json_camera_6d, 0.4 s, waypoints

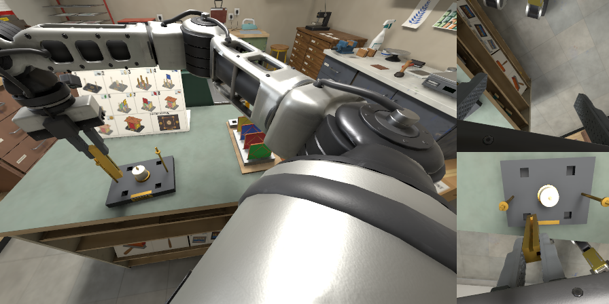R -316 -2 366, 0 68 73, 89 -33 31, 18. L -247 167 61, 0 68 73, -60 58 -55, 110. Base. Head -53 47. Camera 459, 0 -69 -73
{"right": {"position": [-0.316, -0.002, 0.366], "rotation": [-0.451, -0.650, 0.612, 0.893, -0.331, 0.307], "gripper": 0.018}, "left": {"position": [-0.247, 0.167, 0.061], "rotation": [0.800, 0.438, -0.411, -0.600, 0.582, -0.548], "gripper": 0.110}, "base": [0.000, 0.000, 0.000], "head": [-0.924, 0.815]}

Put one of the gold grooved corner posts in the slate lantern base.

{"right": {"position": [-0.326, 0.043, 0.387], "rotation": [-0.275, -0.701, 0.659, 0.962, -0.203, 0.186], "gripper": 0.000}, "left": {"position": [-0.247, 0.167, 0.061], "rotation": [0.800, 0.437, -0.411, -0.600, 0.583, -0.547], "gripper": 0.110}, "base": [0.000, 0.000, 0.000], "head": [-0.922, 0.814]}
